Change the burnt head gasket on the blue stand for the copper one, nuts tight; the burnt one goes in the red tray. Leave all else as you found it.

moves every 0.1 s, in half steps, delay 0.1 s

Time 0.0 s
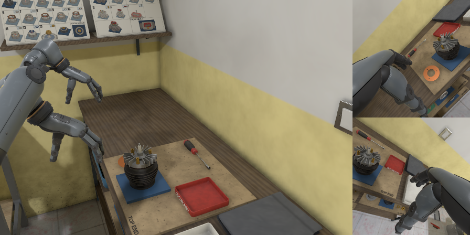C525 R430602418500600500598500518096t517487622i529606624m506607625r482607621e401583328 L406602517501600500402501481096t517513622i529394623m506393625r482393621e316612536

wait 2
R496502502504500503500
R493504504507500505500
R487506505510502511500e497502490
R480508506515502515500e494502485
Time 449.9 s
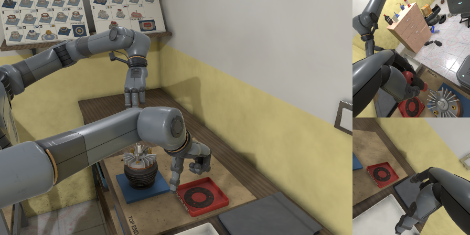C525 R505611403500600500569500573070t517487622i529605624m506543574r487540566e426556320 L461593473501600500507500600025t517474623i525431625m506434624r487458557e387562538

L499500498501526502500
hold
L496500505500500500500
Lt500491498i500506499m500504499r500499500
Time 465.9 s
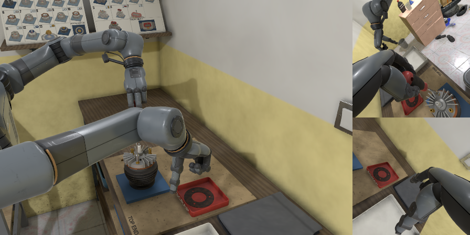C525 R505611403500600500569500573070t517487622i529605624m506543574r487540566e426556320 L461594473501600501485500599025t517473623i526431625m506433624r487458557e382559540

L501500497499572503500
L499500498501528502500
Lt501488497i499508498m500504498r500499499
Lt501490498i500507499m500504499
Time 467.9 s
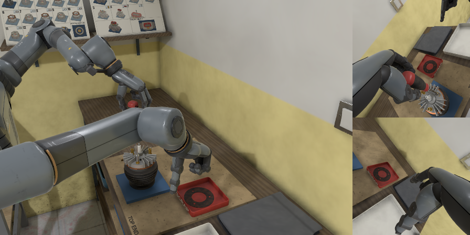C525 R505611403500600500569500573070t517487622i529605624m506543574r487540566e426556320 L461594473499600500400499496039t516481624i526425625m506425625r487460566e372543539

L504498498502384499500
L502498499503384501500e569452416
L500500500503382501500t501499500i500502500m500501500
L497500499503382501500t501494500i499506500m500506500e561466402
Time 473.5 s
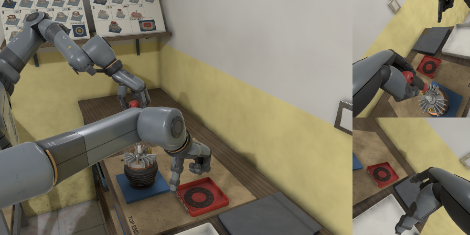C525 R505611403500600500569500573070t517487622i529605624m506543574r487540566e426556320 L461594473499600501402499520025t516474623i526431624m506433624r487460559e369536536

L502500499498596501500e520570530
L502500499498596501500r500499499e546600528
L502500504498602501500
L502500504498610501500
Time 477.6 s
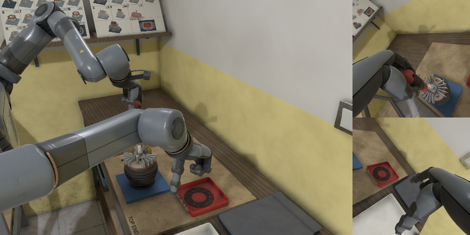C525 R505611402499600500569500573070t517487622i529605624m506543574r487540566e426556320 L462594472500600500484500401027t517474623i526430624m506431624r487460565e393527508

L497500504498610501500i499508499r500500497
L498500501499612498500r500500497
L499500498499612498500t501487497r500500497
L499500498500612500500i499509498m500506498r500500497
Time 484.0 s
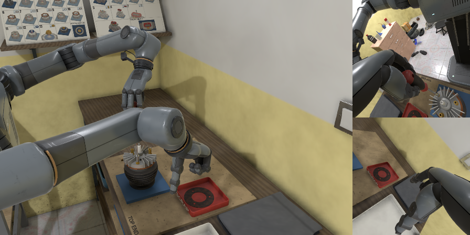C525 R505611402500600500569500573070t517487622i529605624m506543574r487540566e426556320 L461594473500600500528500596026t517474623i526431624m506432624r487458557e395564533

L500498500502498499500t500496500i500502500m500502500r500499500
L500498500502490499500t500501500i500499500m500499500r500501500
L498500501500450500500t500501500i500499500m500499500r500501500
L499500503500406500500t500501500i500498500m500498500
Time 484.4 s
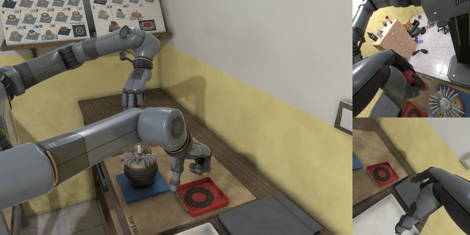C525 R505611402500600500569500573070t517487622i529605624m506543574r487540566e426556320 L461594472500600501521500598029t517475624i526430624m506431624r487458557e394564533

L497498504500388500500t500502500i500498500m500498500e412464548
L496498502501386497500t501505500i500495500m500495500r500500501
L498500496501392497500t500505500r500501505e422422511
L500500496499402498500m500497500r500501505e439412491
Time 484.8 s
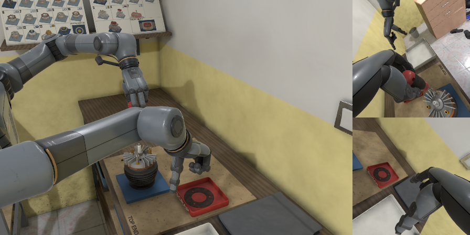C525 R504611403500600500569500573070t517487622i529605624m506543574r487540566e426556320 L461594473500600501443499582036t517479624i526426624m506427624r487458558e378557542

L501498497499406498500i500501500r500501506
L500500500499408498500i500501500m500499500r500501505
L500500500499408498500e505464479
L500500500500400500500r500500502
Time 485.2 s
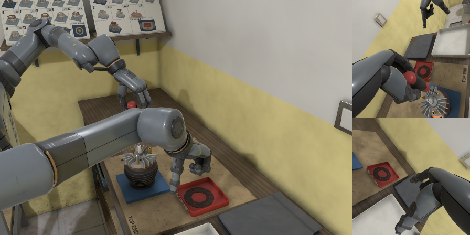C525 R505611402500600500569500573070t517487622i529605624m506543574r487540566e426556320 L461594473500600500404499527039t517481624i526425624m506425624r487460565e369543540

L500500500502388499500
L501500497502380499500e563454435
L503498496502378499500
L502498499503380501500e575464411
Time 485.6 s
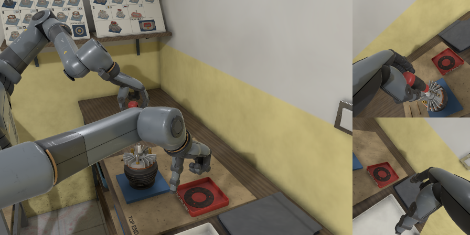C525 R505611402500600500569500573070t517487622i529605624m506543574r487540566e426556320 L461594473500600499416500446040t517481624i526425624m506425624r487460566e378534531

L500500500503380501500t500499500m500501500
L497500499503380501500t500493500i499506500m500506500e558470395
L497502499501382502500t500490500i499511500m500511500e536450370
L498498496501416502500t500496500i500501500m500501500e513452391
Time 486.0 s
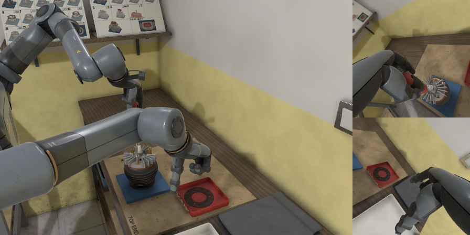C525 R505611403500600500569500573070t517487622i529605624m506543574r487540566e426556320 L461594473500600500489500401033t517477624i526428624m506428624r487460566e392528511

Lt501492498i500502499m500502499r500500498e499474442
L498496501500494500500t502485496i500505499m500504498r500500497
Li499507498m500507497
L498498505t501487497i499509499m500508498r500500497
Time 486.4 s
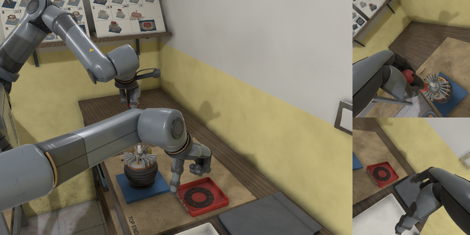C525 R505611402500600500569500573070t517487622i529605624m506543574r487540566e426556320 L461594472500600500516500401026t517473623i526429625m506430624r487460564e393521496

Li499509498r500500497
hold
Lr500500497
hold
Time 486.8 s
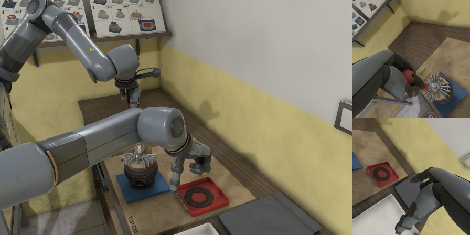C525 R505611402500600500569500573070t517487622i529605624m506543574r487540566e426556320 L461594472500600500516500401026t517473623i526431624m506432624r487460561e393521496

L498500501
Lt502486496r500499498
hold
L499498498
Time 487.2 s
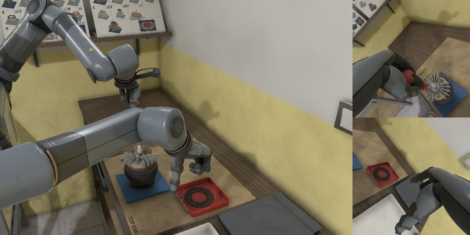C525 R505611403500600500569500573070t517487622i529605624m506543574r487540566e426556320 L461594473500600500516500401026t517473623i526431624m506432624r487459558e393521496

Lr500499499
L498498501500512500500t502480494i499511497m500509497
L498500501500544500500t504467487i499517495m500515494r500499500
L498500501500576500500t505463483i498520493m500517492e462486545
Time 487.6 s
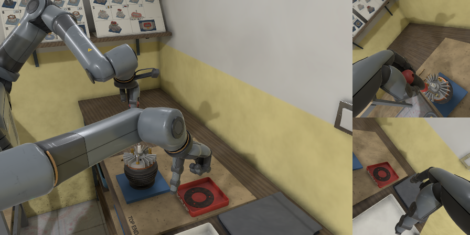C525 R505611402500600500569500573070t517487622i529605624m506543574r487540566e426556320 L461594472500600500508500400025t517473623i526431624m506432624r487458557e393521497

L498498501500590500500t505462483i498522493m500518492
L496498502500588500500
L498500501500576500500r500499499
L501500502500566500500e460508553
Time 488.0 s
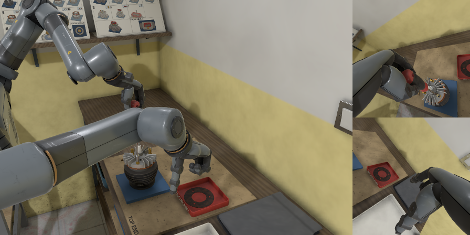C525 R505611402500600500569500573070t517487622i529605624m506543574r487540566e426556320 L461594472500600501447500415023t516472623i526431624m506433624r486458557e384520509

L500500500498560501500
L500500500498558501500
L500500500500560500500
L499500503499560498500e465520545
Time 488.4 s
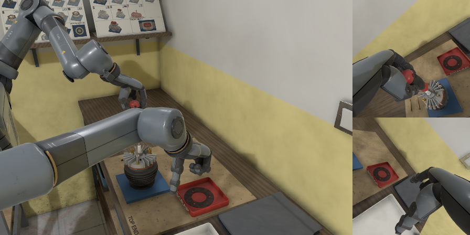C525 R505611402500600500569500573070t517487622i529605624m506543574r487540566e426556320 L461594472500600501415500448023t517472623i526431624m506433624r486457556e377522520

L499500503498560501500
L501500502498560501500
L502500499500560500500
L502500499500560500500e478522527
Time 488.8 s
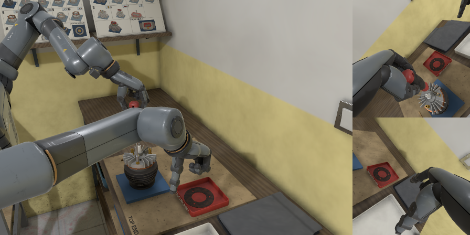C525 R505611402500600500569500573070t517487622i529605624m506543574r487540566e426556320 L461594472500600500401500490023t519472623i526431624m506434624r486457556e370527529

L501500502498560501500
L501500502498562501500
L502500499500562500500t499463483m500515493
L502500499500562500500
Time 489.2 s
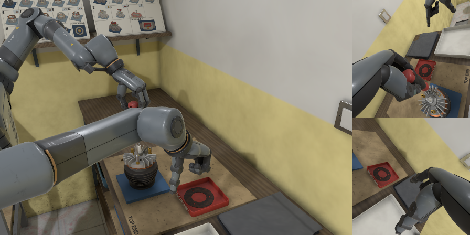C525 R505611402500600500569500573070t517487622i529605624m506543574r487540566e426556320 L461594473500600500406500533023t522472623i526431624m506435624r486457556e366533535

L501500497500562500500
L501500497500558500500e519526510
L498500496500544500500t495463483m500514494
L498500496501532502500
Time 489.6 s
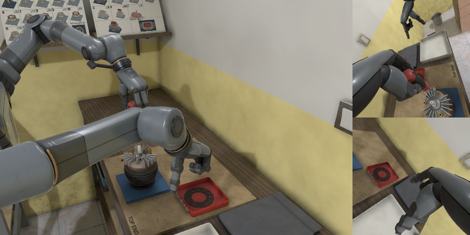C525 R505611403500600500569500573070t517487622i529605624m506543574r487540566e426556320 L461594473501600500427501568022t523472623i526430625m506436624r486457556e369538538

L498500496501524502500
L498500496500524500500
L498500496500524500500t494463483
L498500496501524502500
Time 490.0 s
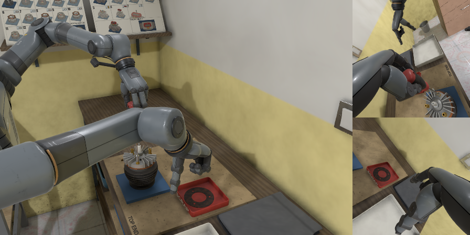C525 R505611403500600500569500573070t517487622i529605624m506543574r487540566e426556320 L461594473501600500439501579022t523472623i526430625m506436624r486457556e371542539

L498500496501524502500
L498500496501524502500t493463483m500513494
L496500497500524500500
L499500498500500500500
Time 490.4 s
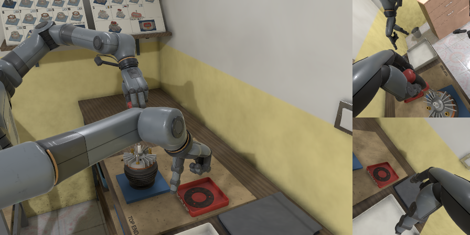C525 R505611403500600500569500573070t517487622i529605624m506543574r487540566e426556320 L461594473500600500451500587022t522472623i526430625m506436624r486457556e374545539

Lt492463483
hold
hold
hold
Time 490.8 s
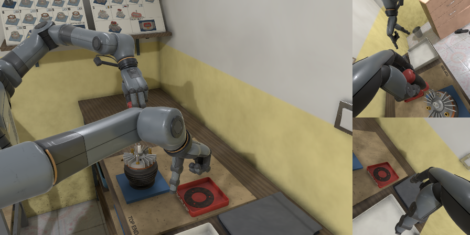C525 R505611402500600500569500573070t517487622i529605624m506543574r487540566e426556320 L461594473501600499448501585022t519472623i526430625m506436624r486457556e374545539

L499500498501500502500t497465485i499522493m500513494
L496500497503478501500t496482495i499511498m500506498
L495500496503458501500t500501500i500500501m500501500
L498500496501468502500i500499500m500499500
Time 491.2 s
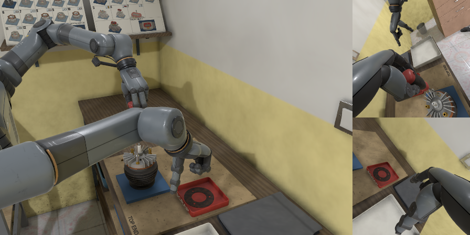C525 R505611402500600500569500573070t517487622i529605624m506543574r487540566e426555320 L461594473500600500437500578023t517473623i526430625m506435624r486457556e372543539

L499502498t502501500i500498500m500499500e495488496
Lt501501499i500497499m500498499
Lt500502500i500497500m500497500
Lt499509500i501492500m500490500r500502504
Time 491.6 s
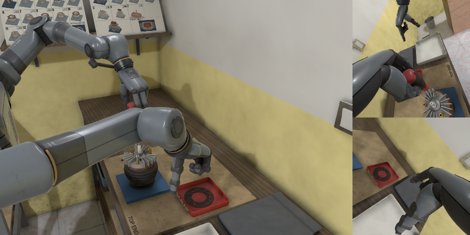C525 R505611402500600500569500573070t517487622i529605624m506543574r487540566e426555320 L461594472499600500430499572029t519475623i526427625m506433624r486457556e370540538

Li501494500r500503506
Lt499506500i500498500r500503507
Lt499502500r500501506
L501500502r500500504
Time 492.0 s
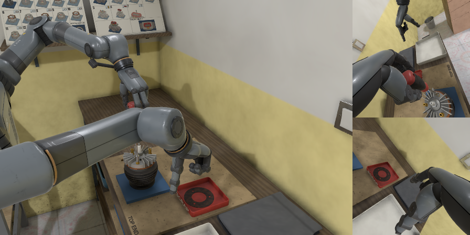C525 R505611402500600500569500573070t517487622i529605624m506543574r487540566e426555320 L461594472499600500430500572044t518483623i526422625m506424624r487460563e370540539

L502502504
Lr500500501
Lr500500501
hold
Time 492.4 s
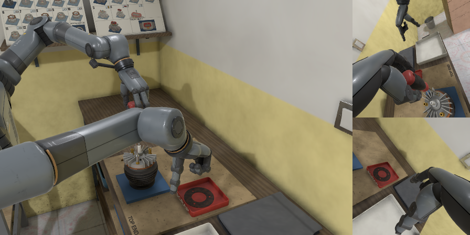C525 R505611402500600500569500573070t517487622i529605624m506543574r487540566e426555320 L461594473499600500430499572044t517484623i526423625m506423624r487460566e370540539

hold
hold
hold
hold
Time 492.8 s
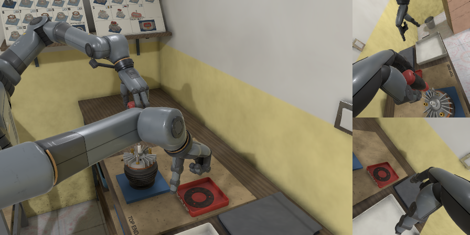C525 R505611402500600500569500573070t517487622i529605624m506543574r487540566e426555320 L461594473499600500430499572044t517484623i526423625m506423624r487460567e370540539

hold
hold
hold
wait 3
L500500496502498499500
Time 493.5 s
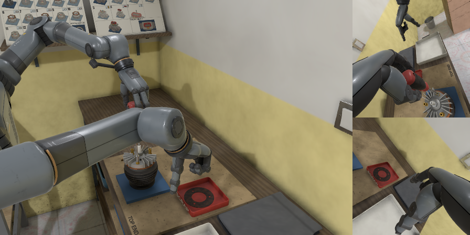C525 R505611402500600500569500573070t517487622i529605624m506543574r487540566e426555320 L461594473499600500430499572044t517484623i526423625m506423624r487460567e371540539

L501502493t500497500i500503499m500502500
L502500495500498500500t500492500i499509499m500508500
L501500497t500488500i499512500m500511500
Lt500496500i500504500m500504500
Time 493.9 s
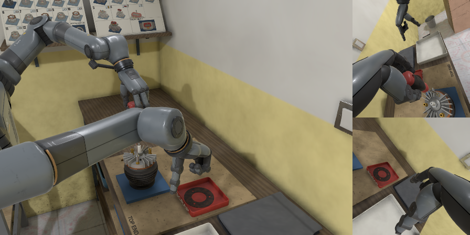C525 R505611402500600500569500573070t517487622i529605624m506543574r487540566e426555320 L461595472500600501429499571038t517481623i526426624m506426624r487460567e371540538

Lt500497500r500500499
Lt501492498i500502499m500501499r500500497
Lt501486497i500506499m500505498
Lt501488497r500500497
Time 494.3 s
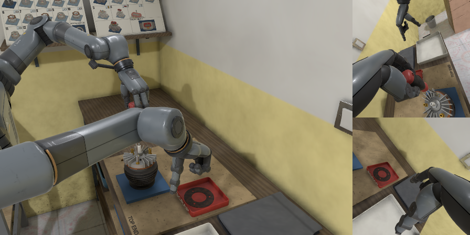C525 R505611402500600500569500573070t517487622i529605624m506543574r487540566e426555320 L461595472500600501429499571027t517474623i526430624m506432624r487460565e371540538

L500500500500502500500t501487497i499510498m500507498r500500497
L500500500500506500500r500500497
L500500500499510498500t501490498i499509498m500505499r500500497
L500500500500502500500t501492498i499507498m500503499r500500497
L498498501500492500500i499507499
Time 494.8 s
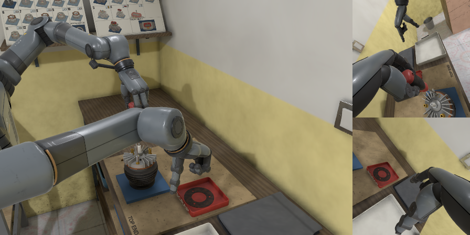C525 R505611402500600500569500573070t517487622i529605624m506543574r487540566e426555320 L461595472500600500432500574025t517474623i526431624m506433624r487460561e371541538

L500494500r500499498
L500488500t501490498i500506499
L500480500r500499499
L500476500r500499499
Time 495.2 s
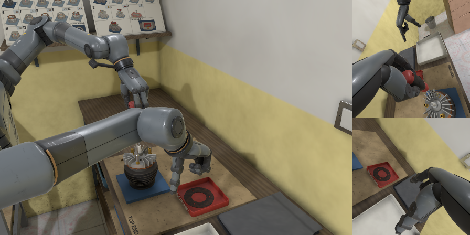C525 R505611402500600500569500573070t517487622i529605624m506543574r487540566e426555320 L461594472500600500430500571026t517474623i526431625m506433624r487459558e371540538

L504472500
L508474498t501489497i499507498r500499499
L505484497t501487497i499508498m500504499
L502494499t501486497m500505499
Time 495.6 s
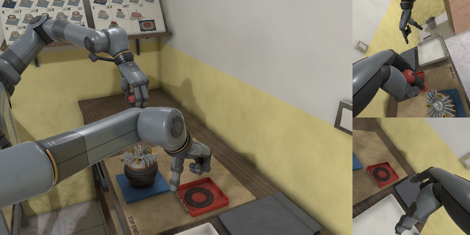C525 R505611402500600500569500573070t517487622i529605624m506543574r487540566e426555320 L462588472500600500430500571025t517474623i526431625m506433624r487458557e371539538

Li499509498
Lt502486497
L500498500502494499500
L506496499505474493500e485472488
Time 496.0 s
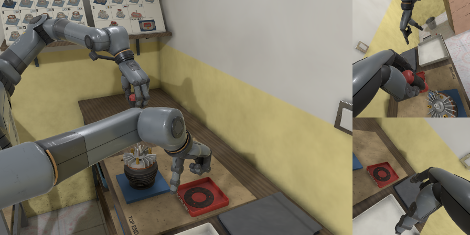C525 R505611402500600500569500573070t517487622i529605624m506543574r487540566e426555320 L463588471500600500430500571025t516474623i526431625m506433624r486457556e371539537

L511494499510454485500
L509492495512444480500
L504496495514442479500
L501502497514442479500
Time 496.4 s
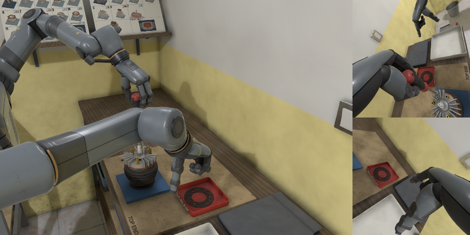C525 R505611402500600500569500573070t517487622i529605624m506543574r487540566e426556320 L465587472508599508412503548025t517474623i526431625m506433624r486457556e368532534

L498508501512442480500
L495514503511440478500
L492516502512444480500
L494508501509466486500
